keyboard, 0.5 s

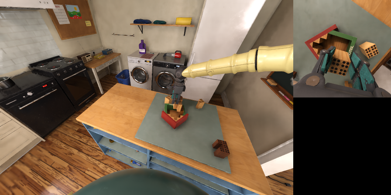R 227 518 586, -1 100 0, 15 0 99, 50. Base. Camera 699, 0 65 76, 100 0 0

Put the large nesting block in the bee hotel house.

> d3 f22 x10
